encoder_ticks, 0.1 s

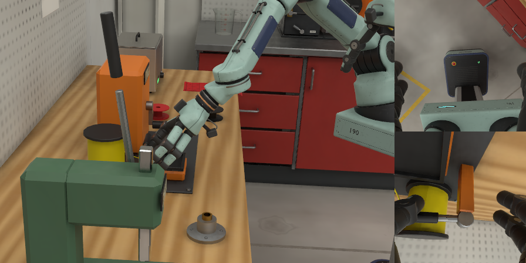R joints -2 48 -7 85 -96 38 0, 829 -366 98, 57 -40 -72, 58 82 1, 100, tips 0 -62 177, 15 60 178, -15 60 178. L joints -37 20 -5 92 -44 95 98, 491 45 351, 0 0 -100, 0 -100 0, 152, tips 0 92 177, 15 -91 178, -15 -91 178. Torso joints 533. Camera 1707 712 699, -64 -67 -36, -73 68 4
2021,2598,1967,3010,956,2483,2045,100,0,-62,177,15,60,178,-15,60,178,1623,2279,1994,3091,1546,3131,3167,152,0,92,177,15,-91,178,-15,-91,178,533

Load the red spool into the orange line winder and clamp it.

2019,2579,1981,2982,1007,2506,1964,101,0,-62,177,15,60,178,-15,60,178,1623,2281,1994,3090,1546,3131,3167,152,0,92,177,15,-91,178,-15,-91,178,533
